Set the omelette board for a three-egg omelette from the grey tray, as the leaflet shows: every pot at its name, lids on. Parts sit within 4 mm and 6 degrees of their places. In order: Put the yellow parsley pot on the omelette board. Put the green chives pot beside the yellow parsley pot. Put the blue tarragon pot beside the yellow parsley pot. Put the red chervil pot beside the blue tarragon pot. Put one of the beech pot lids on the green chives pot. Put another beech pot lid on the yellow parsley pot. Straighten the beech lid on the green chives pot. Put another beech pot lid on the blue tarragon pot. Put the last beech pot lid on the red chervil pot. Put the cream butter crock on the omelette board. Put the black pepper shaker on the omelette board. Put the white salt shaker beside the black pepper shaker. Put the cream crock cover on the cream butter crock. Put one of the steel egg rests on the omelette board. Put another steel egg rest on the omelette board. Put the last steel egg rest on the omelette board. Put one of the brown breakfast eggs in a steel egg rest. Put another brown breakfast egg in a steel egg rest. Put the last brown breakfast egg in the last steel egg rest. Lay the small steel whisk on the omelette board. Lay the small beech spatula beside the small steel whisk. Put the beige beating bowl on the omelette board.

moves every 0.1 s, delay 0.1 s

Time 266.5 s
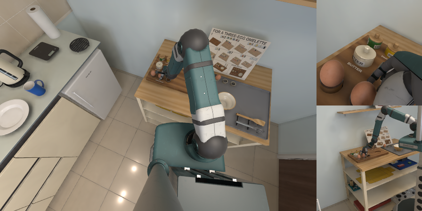C567 R508703402463593507524502597036t515512624i515581625m506544573e532574335

R502486500
R509478499500502500500
R520475499500504500500
R535484499500506500500t500501500
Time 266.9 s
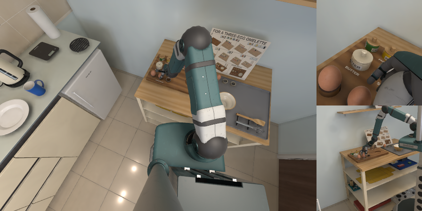C567 R510697402463593508525502597036t515512624i515581625m506544574e533569333

R547495498500509500500
R553500498500510500500
R554500499500510500500
R555501498500511500500
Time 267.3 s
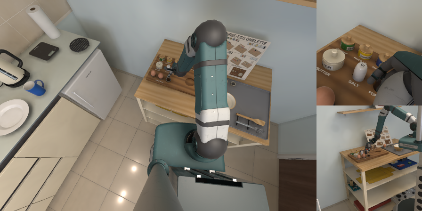C567 R528693402464593512537502593035t515512624i515581625m506544574e542565332

R555501498500511500500
R556501498500511499500
R556500498500511499500
R556500498500511499500
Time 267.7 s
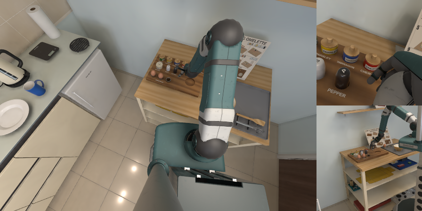C567 R550693402467593518551502586035t515512624i515581625m506544574e554564331

R555501498500511499500
R555501498500510499500
R556500498501510499500
R556500497501511499500
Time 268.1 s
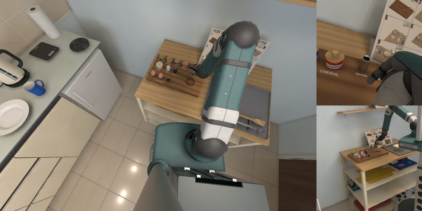C567 R573694401470593523564502577035t515512624i515581625m506544574e565565330

R556500497500510500500
R555501497500510500500
R555501497500510499500
R555500497500509499500
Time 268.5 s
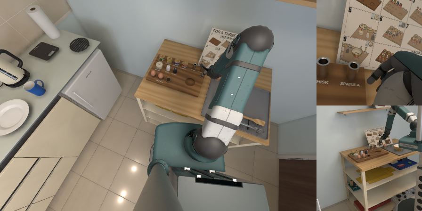C567 R596694401474593527575501566035t515512624i515581625m506544574e576567328

R554500497500509499500
R549500497500508499500
R542500498500507499500
R532500498501505500500
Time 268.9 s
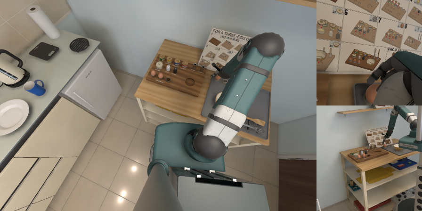C567 R618694400479593530583501556035t515512624i515581625m506544574e585571326

R521500498500503500500
R511499499
R504500499
hold
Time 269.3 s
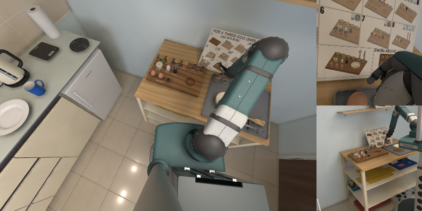C567 R628694400480593531585501552035t515512624i515581625m506544574e589573325

R500500499501500500500
R500500500
R500500500500500500500
R500500500
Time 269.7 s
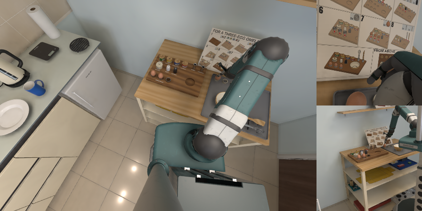C567 R628694400481593532586500552035t515512624i515581625m506544574e590573325

R500500500
R501504502
R502510503
R504517505
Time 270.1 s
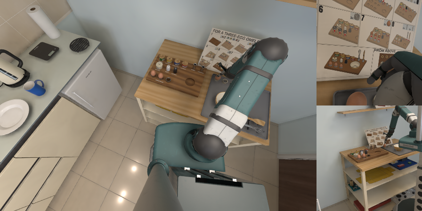C567 R628695401481593532586500552035t515512624i515581625m506544574e590573325

R505522506
R504523504
R502520502
R501514500
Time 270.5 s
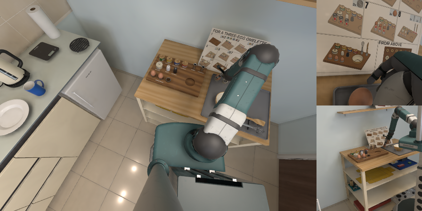C567 R630704402480593531586500552035t515512624i515581625m506544574e592581328

R500509500
R500505499
hold
R500500500
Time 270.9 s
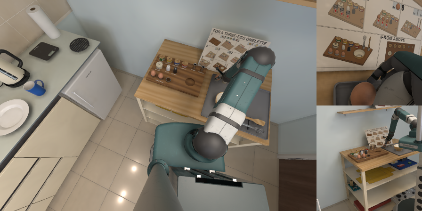C567 R630708402481593532586500552035t515512624i515581625m506544574e592585329

hold
Rt500505500i500495500
hold
Ri500495500
Rt500504500i500495500
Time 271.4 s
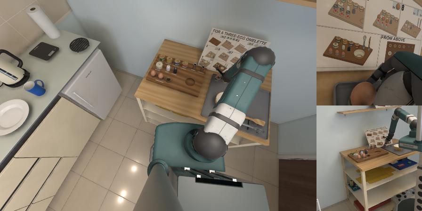C567 R630708403481593532586500552029t515516624i515577625m506544574e592585329

Rt500504500i500495500
Rt500499500i500495500
Ri500495500
Ri500495500
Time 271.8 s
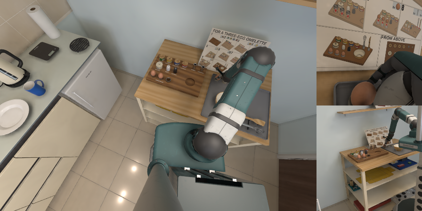C567 R630708403481593532586500552026t515517625i515571626m506544574e592585329

Ri500497500
Rt501505500i501496499
Rt501509499i501493498m500500497
Rt501506499i501496499
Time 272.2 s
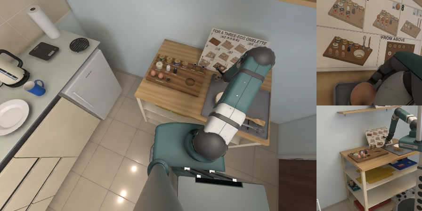C567 R630708403481593532586500552025t515517625i516569625m506544574e592585329

Rt500506499i500495499m500500497
Ri500494499m500500497
Rm500500497
Rm500500497
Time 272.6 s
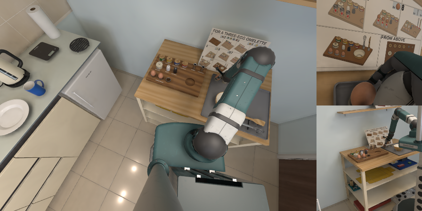C567 R630708403481593532586500552024t515518624i515569625m506544569e592585329

Rm500500497
R500499500i501493499
R500493500t500506500
R499485500t500507499m500500499
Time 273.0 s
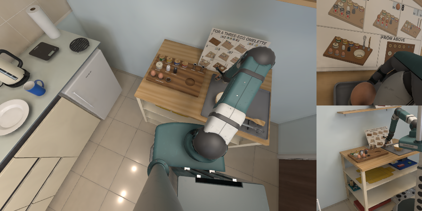C567 R630708402481593532586500552024t515518624i515569625m507544566e592585329

R492477499500499500500
R482473498500497500500t501508499m500501499
R467479499500495500500t501508499i501492498m500501499
R454490498500493500500t501509499i501491498m500501498
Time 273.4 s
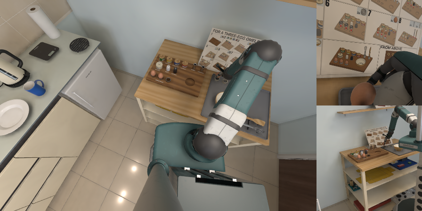C567 R626699402480593532585500553024t515518624i515569626m507544565e589577327

R447496498499492500500t501510499i501490498
R445497498499491500500t500511498i501489497
R445497498500491500500m500500499
R445497498500491500500
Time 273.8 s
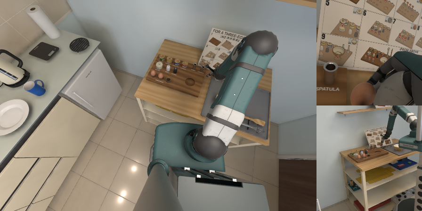C567 R606696401477593529578500563024t515518624i515568625m507545563e580570328

R445497499500490501500
R444497499500490501500
R444497498500490501500
R444497498500489500500
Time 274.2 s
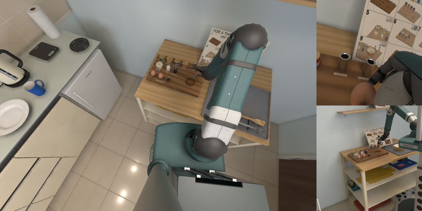C567 R583695399473593526568500573024t515518624i515568625m507545563e570566330

R445496498500489500500
R445496498500489501500
R444497498500489501500
R444497498500489501500
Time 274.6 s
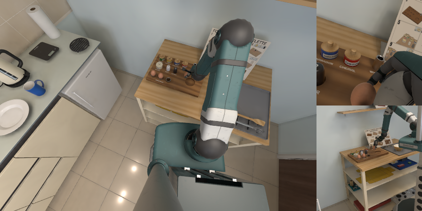C567 R557693398469593520554500584024t515518624i515568625m507545563e559563330

R444497498500489501500
R445499498500489500500
R451504498500490500500
R459509498500492500500
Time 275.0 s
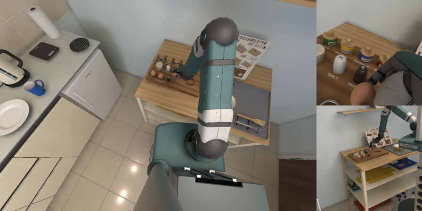C567 R535693397466593515540500592024t515518624i515568625m507545563e547562330

R473511499500495501500
R486511499500497500500
R494507499
hold
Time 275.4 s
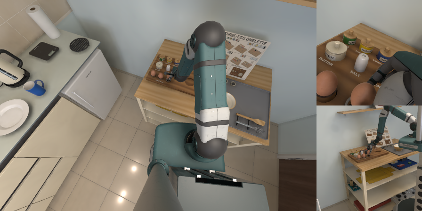C567 R525697396465593512533500594024t515518624i515568625m507545563e541566332

hold
R500500500
hold
R500502500500501501500
R499505501
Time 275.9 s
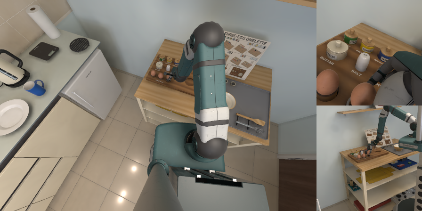C567 R525698396465593512533500594024t515518624i515568625m507545563e540567333

R499506501500501501500
R500505501
R500505500
R500505500
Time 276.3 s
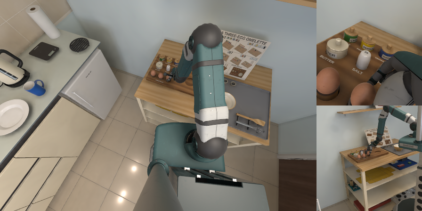C567 R525700396464592513535500594024t515518624i515568625m507545563e540569334

R500506500500501501500
R500506500
R501505500500500500500
hold
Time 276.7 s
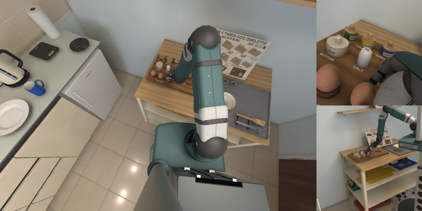C567 R524703396463592513535501594024t515518624i515568625m507545563e540571335

hold
Ri501492498
Rt500505499i501496499
Rt500499500i500501500
Rt500497500i500502500
Rt500496500i500504500
R500501500t500492500i500512500m500499504
Rt500496500m500499506
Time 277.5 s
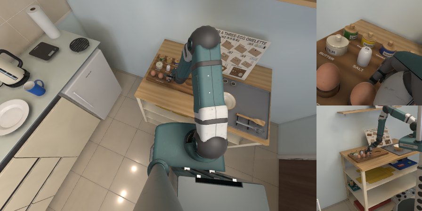C567 R525703396464592513535501594028t515515624i515570625m507545563e540572336

Rt500499500m500500506
Rt500502500m500500506
Rm500499505
Rm500499504
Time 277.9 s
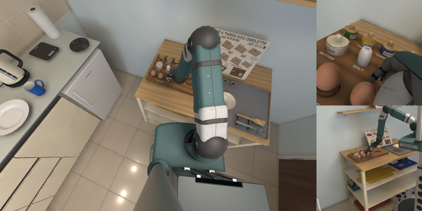C567 R525703396464592513535501594037t515511624i515581625m507544569e540572336

Rt500501500
hold
hold
R500496500
R500492500
